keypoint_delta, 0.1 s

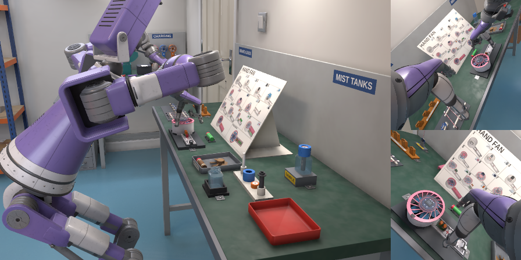R -26 403 1350, 0 100 0, 90 0 43, 65, tips 15 -9 124, 15 97 126, 7 44 74, -10 40 66. L -148 293 1591, 0 100 0, -93 0 37, 96, tips 15 12 123, 21 -106 124, 4 -106 125, -13 -107 122. Base. Camera 480, 0 31 95, 100 1 0

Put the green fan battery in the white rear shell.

R538502497512500516489500486t500515501i500492499m500500500r500499500 L500500500
